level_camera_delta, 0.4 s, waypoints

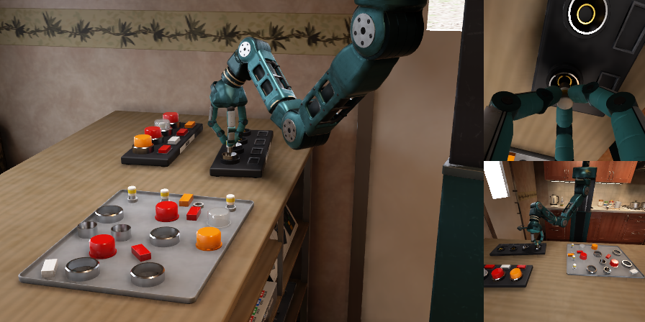R -35 479 1633, 1 100 -1, 93 -1 -37, 10, tips 0 -12 151, 12 7 151, -13 7 152. Base. Camera 1405, 0 31 95, 100 1 0

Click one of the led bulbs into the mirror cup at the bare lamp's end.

R500504499500500500536t500536471i458476454m544475452 B500500501
